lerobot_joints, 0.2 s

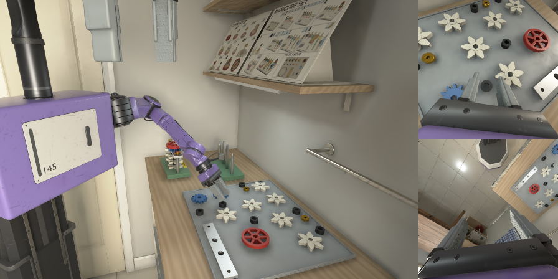R joints 157 -1 16 49 48 -139 67, 508 -166 581, 0 0 -100, 0 100 0, 94. L joints 102 110 45 128 27 37 32, 415 415 59, 64 -3 -77, -5 -100 0, 39. Torso joints 834. Base. Camera 702 -416 572, -37 88 -30, 92 39 1
{"right_j1.pos": 157.3, "right_j2.pos": -1.0, "right_j3.pos": 15.6, "right_j4.pos": 49.2, "right_j5.pos": 48.0, "right_j6.pos": -139.2, "right_j7.pos": 66.5, "right_grip.pos": 100, "left_j1.pos": 102.3, "left_j2.pos": 110.0, "left_j3.pos": 44.6, "left_j4.pos": 128.2, "left_j5.pos": 26.8, "left_j6.pos": 37.4, "left_j7.pos": 31.9, "left_grip.pos": 42, "t1.pos": 834.1, "forward.pos": 0.0, "left.pos": 0.0, "turn_left.pos": 0.0}

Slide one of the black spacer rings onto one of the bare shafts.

{"right_j1.pos": 157.3, "right_j2.pos": -1.0, "right_j3.pos": 15.6, "right_j4.pos": 49.2, "right_j5.pos": 48.0, "right_j6.pos": -139.2, "right_j7.pos": 66.5, "right_grip.pos": 100, "left_j1.pos": 105.6, "left_j2.pos": 107.5, "left_j3.pos": 37.2, "left_j4.pos": 125.2, "left_j5.pos": 20.8, "left_j6.pos": 34.2, "left_j7.pos": 38.8, "left_grip.pos": 42, "t1.pos": 834.1, "forward.pos": 0.0, "left.pos": 0.0, "turn_left.pos": 0.0}
